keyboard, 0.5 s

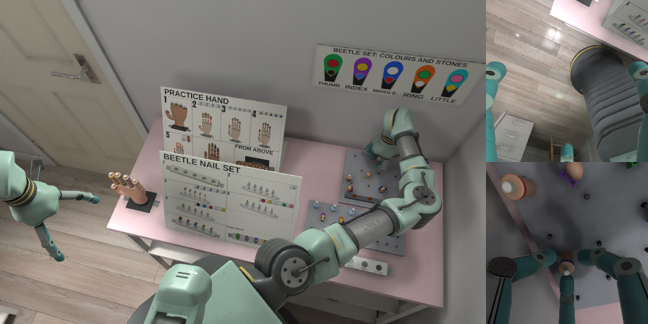R 377 1116 622, 1 100 5, -90 3 -43, 29, tips 0 -23 146, 19 11 146, -20 11 147. L -477 752 290, 0 100 0, 78 0 63, 142, tips 0 82 147, 71 -41 147, -71 -41 147. Base. Camera 1149, -7 87 49, 100 8 0

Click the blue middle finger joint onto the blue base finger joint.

R> a1
